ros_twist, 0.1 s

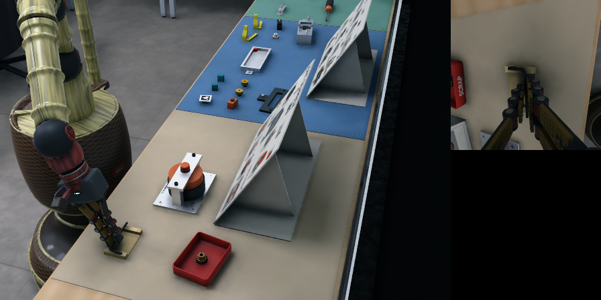R 584 -426 27, 35 8 -93, -91 -20 -36, 4. Base. Camera 1268 -1045 933, -41 68 -60, 86 51 -2

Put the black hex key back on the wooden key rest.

twist: {linear: {x: 0.000, y: 0.000, z: 0.000}, angular: {x: 0.00, y: 0.00, z: 0.00}}
gripper: {position: 0.000}
cmd_vel: {linear: {x: 0.000, y: 0.000}, angular: {z: 0.00}}
